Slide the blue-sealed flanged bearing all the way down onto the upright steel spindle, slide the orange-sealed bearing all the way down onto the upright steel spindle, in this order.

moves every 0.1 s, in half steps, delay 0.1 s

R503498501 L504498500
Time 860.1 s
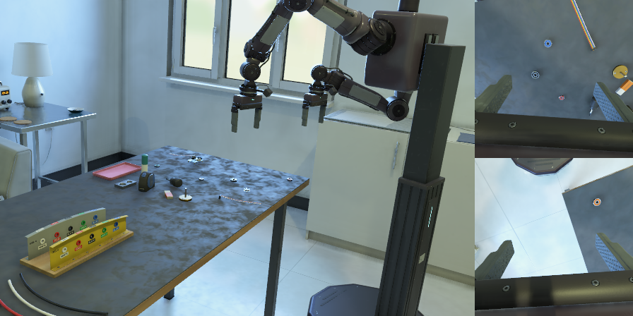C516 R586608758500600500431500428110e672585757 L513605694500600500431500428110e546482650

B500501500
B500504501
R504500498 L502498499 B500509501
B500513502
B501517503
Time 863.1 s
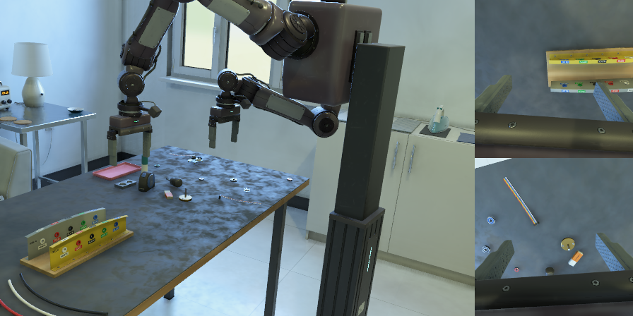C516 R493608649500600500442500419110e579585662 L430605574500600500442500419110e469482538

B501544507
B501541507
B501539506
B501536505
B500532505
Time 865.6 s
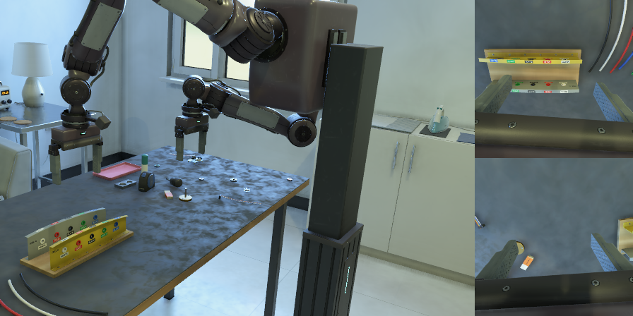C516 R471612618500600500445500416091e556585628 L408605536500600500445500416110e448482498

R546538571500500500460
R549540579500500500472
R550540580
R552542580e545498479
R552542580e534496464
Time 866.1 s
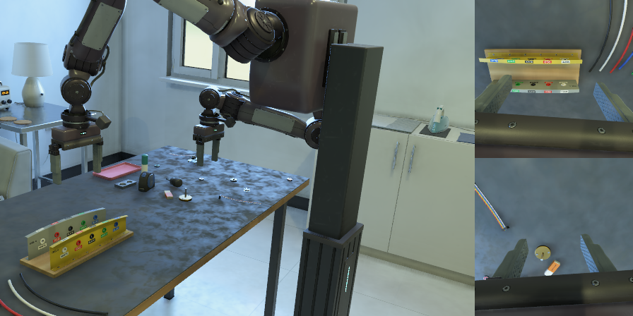C516 R484623639500600500445500416070e571586628 L408605536500600500445500416110e448482498

R552542580e524496467
R552542580e515498475
R552544580e509498481
R550542580
R551542582501502502500
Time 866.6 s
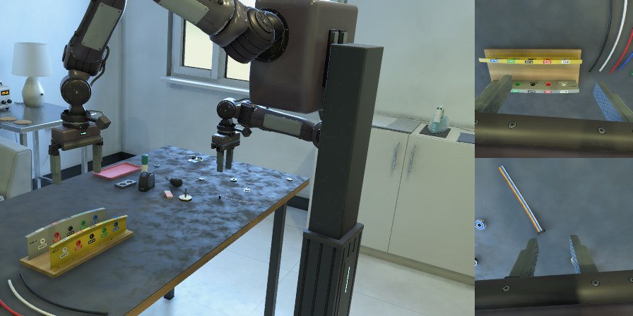C516 R498635661500600500445500416042e577585619 L408605536500600500445500416110e448482498

R552542580
R552542580
R549540579
R546536571
R541534565
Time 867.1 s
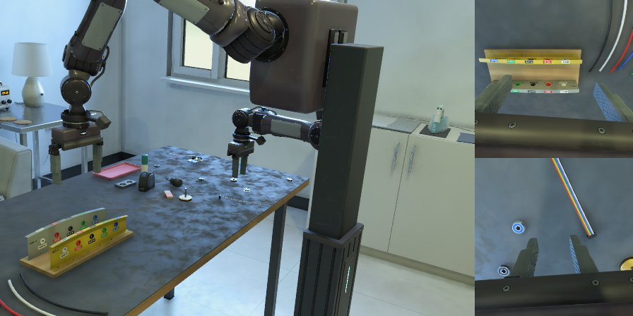C516 R512647683500600500445499417042e576586619 L408605536500600500445500416110e447482498

R534528555
R528520542
R520512528
R515508517
hold
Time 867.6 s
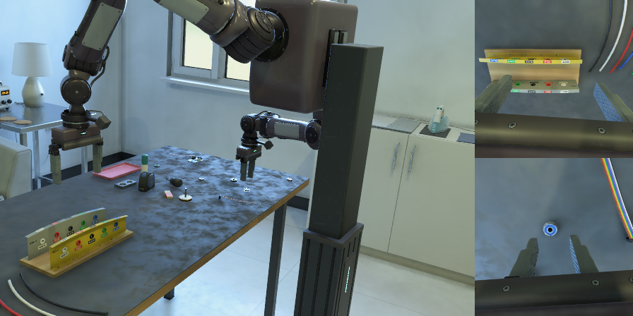C516 R519653694499600500445500417042e573586624 L408605536500600500445500416110e448482498

R503500503
hold
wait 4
R504500500
hold
hold
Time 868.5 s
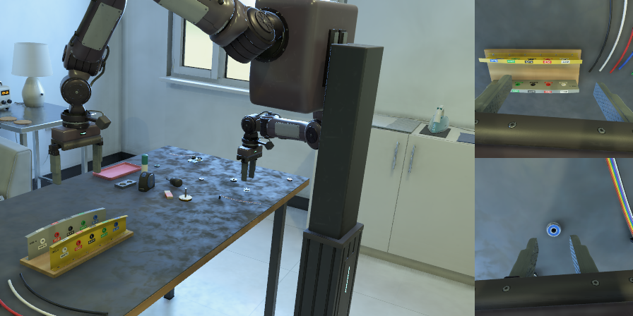C516 R519653695500600500445500417042e573586624 L408605536500600500445500416110e447482498

hold
R504520500
R504542500
R504548500
R503542501
R502526499500500500500
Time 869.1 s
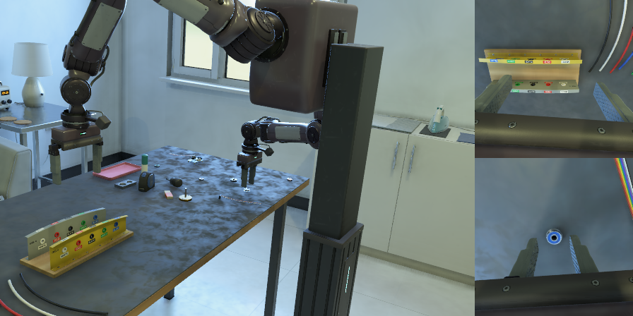C516 R520660695500600500445500417042e575586627 L408605536500600500445500416110e447482498

R502510499
hold
R503500501
R503500501
hold
hold
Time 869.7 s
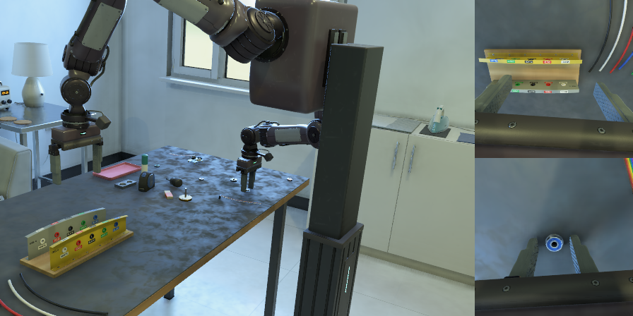C516 R520664695500600500445500417042e575586628 L408605536500600500445500416110e448482498

hold
R501502502500500500460
R501502502500500500460
R500500500500500500460
R502498499
R503498501500500500467
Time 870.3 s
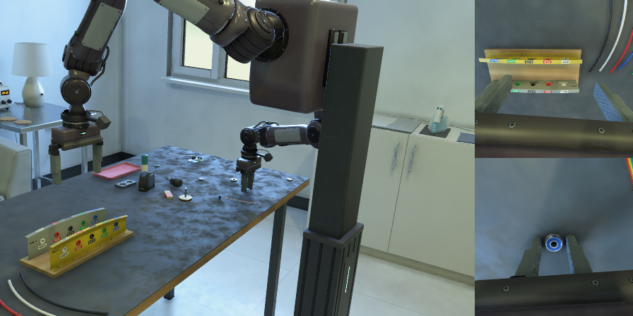C516 R519665695500600500445500417033e575586629 L408605536500600500445500416110e447482498

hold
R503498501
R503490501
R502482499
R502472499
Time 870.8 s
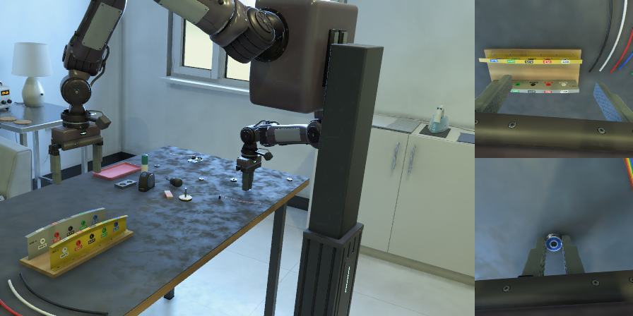C516 R520663695500600500445500417021e575586628 L408605536500600500445500416110e447482498

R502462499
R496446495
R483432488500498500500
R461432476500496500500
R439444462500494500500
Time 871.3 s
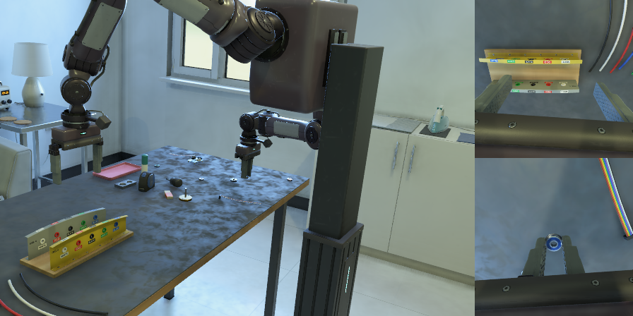C516 R516649693500600500446500416021e573586624 L408605536500600500445500416110e447482498

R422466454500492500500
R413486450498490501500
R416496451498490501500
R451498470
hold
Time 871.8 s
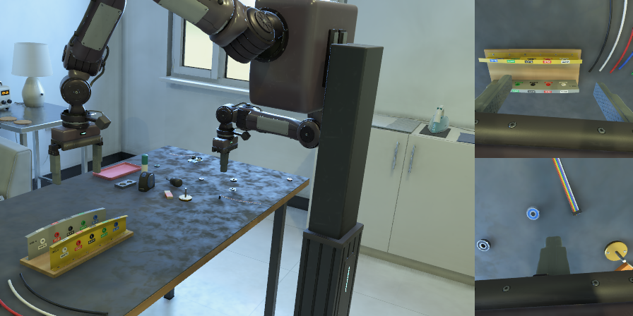C516 R494643681500600500452500412000e568586627 L408605536500600500445500416110e447482498

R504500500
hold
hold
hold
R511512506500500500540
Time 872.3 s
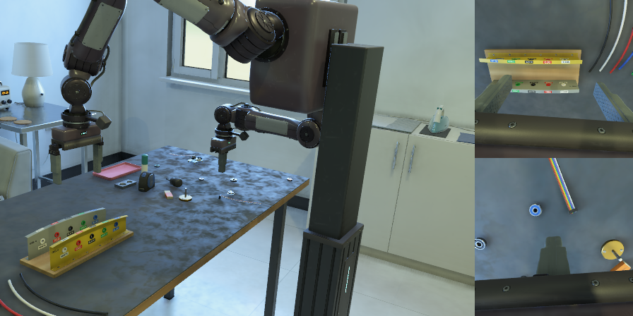C516 R494643680500600500452500412000e567586628 L408605536500600500445500416110e448482498

R524528509500500500540
R529536511500500500540
R529536511500500500540
R529538511500500500529
R526540508
